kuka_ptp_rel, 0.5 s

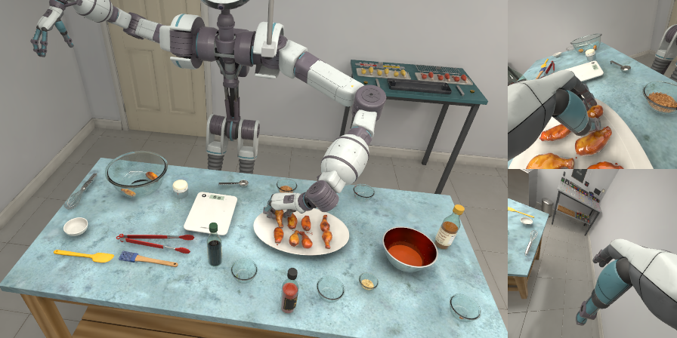R joints 111 131 -67 116 94 -86 5, 191 -740 448, 1 0 -100, 94 -34 1, 119, tips 21 -14 152, 30 130 154, 6 130 155. L joints 78 64 -92 85 133 -70 -75, 552 357 39, -31 -15 -94, -11 99 -12, 27, tips 22 -33 154, 30 -83 155, 6 -78 153. Torso joints 561. Base. Camera 1605 469 1060, -78 -16 -61, -22 97 3

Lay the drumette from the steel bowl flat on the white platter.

R: PTP_REL {A1 0.03, A2 0.07, A3 -0.01, A4 -0.01, A5 0.03, A6 0.00, A7 -0.07}
L: PTP_REL {A1 0.00, A2 0.07, A3 -0.01, A4 0.12, A5 -0.03, A6 0.05, A7 0.04}
L: GRIP(35.5)
L: SET_thumb({thumb_x 0.1, thumb_y 5.6, thumb_z 0.2})
L: SET_index({index_x 0.2, index_y -5.1, index_z 0.0})
L: SET_middle({middle_x -0.1, middle_y -5.0, middle_z 0.0})
